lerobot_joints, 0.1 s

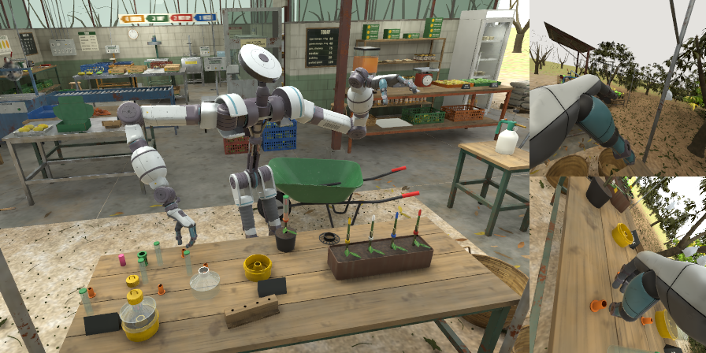R joints 85 115 -124 120 22 -1 19, 275 -598 86, 19 -24 -95, 84 54 3, 32, tips 21 32 153, 33 84 155, 9 84 154. L joints 46 61 13 135 35 -89 84, 590 450 714, 81 -20 -55, -49 -75 -44, 119, tips 21 14 152, 30 -130 154, 6 -130 154. Torso joints 540. Base. Camera 1609 -964 1041, -77 48 -42, 54 84 -2
{"right_j1.pos": 84.6, "right_j2.pos": 115.2, "right_j3.pos": -123.5, "right_j4.pos": 120.4, "right_j5.pos": 21.7, "right_j6.pos": -1.4, "right_j7.pos": 19.0, "right_grip.pos": 27, "right_thumb_x.pos": 21.1, "right_thumb_y.pos": 31.6, "right_thumb_z.pos": 152.9, "right_index_x.pos": 33.4, "right_index_y.pos": 84.2, "right_index_z.pos": 154.9, "right_middle_x.pos": 9.3, "right_middle_y.pos": 84.5, "right_middle_z.pos": 154.3, "left_j1.pos": 45.6, "left_j2.pos": 60.9, "left_j3.pos": 12.9, "left_j4.pos": 134.6, "left_j5.pos": 35.1, "left_j6.pos": -89.2, "left_j7.pos": 83.7, "left_grip.pos": 100, "left_thumb_x.pos": 21.4, "left_thumb_y.pos": 13.5, "left_thumb_z.pos": 151.9, "left_index_x.pos": 29.9, "left_index_y.pos": -129.6, "left_index_z.pos": 153.6, "left_middle_x.pos": 5.8, "left_middle_y.pos": -130.1, "left_middle_z.pos": 154.5, "t1.pos": 540.3, "forward.pos": 0.0, "left.pos": 0.0, "turn_left.pos": 0.0}

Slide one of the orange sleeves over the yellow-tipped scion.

{"right_j1.pos": 86.6, "right_j2.pos": 116.0, "right_j3.pos": -126.2, "right_j4.pos": 119.4, "right_j5.pos": 21.1, "right_j6.pos": -0.2, "right_j7.pos": 18.6, "right_grip.pos": 27, "right_thumb_x.pos": 21.2, "right_thumb_y.pos": 31.3, "right_thumb_z.pos": 152.9, "right_index_x.pos": 33.4, "right_index_y.pos": 84.3, "right_index_z.pos": 154.9, "right_middle_x.pos": 9.3, "right_middle_y.pos": 84.5, "right_middle_z.pos": 154.3, "left_j1.pos": 45.7, "left_j2.pos": 60.9, "left_j3.pos": 12.6, "left_j4.pos": 134.6, "left_j5.pos": 35.0, "left_j6.pos": -89.3, "left_j7.pos": 83.8, "left_grip.pos": 100, "left_thumb_x.pos": 21.3, "left_thumb_y.pos": 13.5, "left_thumb_z.pos": 151.9, "left_index_x.pos": 29.9, "left_index_y.pos": -129.5, "left_index_z.pos": 153.6, "left_middle_x.pos": 5.8, "left_middle_y.pos": -130.1, "left_middle_z.pos": 154.5, "t1.pos": 540.4, "forward.pos": 0.0, "left.pos": -0.1, "turn_left.pos": 0.0}
